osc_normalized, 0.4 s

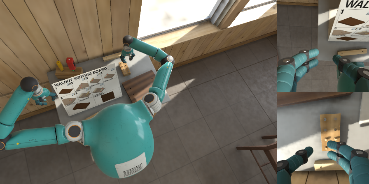R 526 -254 124, -1 -1 -100, -1 100 -1, 27, tips 0 -28 146, 12 16 147, -12 16 147. L 314 325 310, 1 -1 -100, 0 -100 1, 28, tips 0 28 146, 12 -16 147, -12 -16 147. Base. Camera -176 67 1359, 32 -22 -92, -38 -92 9

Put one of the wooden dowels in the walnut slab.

[0.049, 0.037, -0.188, 0.000, 0.000, 0.000, 0.81, 0.000, 0.044, 0.000, 0.000, -0.012, 0.000, 0.000, -0.012, 0.000, -0.167, 0.449, -0.014, 0.000, 0.000, 0.000, 0.89, 0.000, -0.060, -0.016, 0.000, 0.065, -0.010, 0.000, 0.065, -0.010, 0.000, 0.000, 0.000]
